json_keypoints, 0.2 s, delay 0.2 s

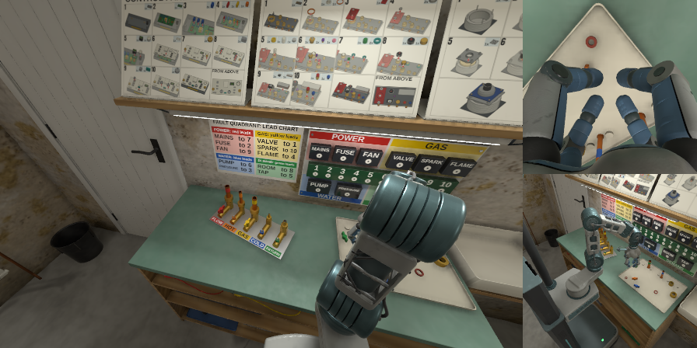R 459 -110 129, 0 1 -100, 100 0 0, 30, tips 0 -24 157, 24 0 158, 0 24 158, -24 0 158. Base. Camera 25 180 735, 78 15 -61, 19 -98 0
{"arm": {"points": [458.9, -110.9, 249.2, 433.6, -110.1, 129.3, 483.4, -110.1, 129.2], "thumb": [0.0, -24.3, 157.4], "index": [24.2, 0.0, 157.6], "middle": [0.0, 24.5, 157.5], "ring": [-24.4, 0.0, 157.8]}, "base": [0.0, 0.0, 0.000]}

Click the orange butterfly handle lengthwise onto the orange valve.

{"arm": {"points": [449.9, -164.0, 185.4, 424.4, -163.8, 65.5, 474.8, -163.9, 65.3], "thumb": [0.0, -24.6, 157.5], "index": [24.1, 0.0, 157.8], "middle": [0.0, 24.8, 157.7], "ring": [-24.8, 0.0, 157.9]}}
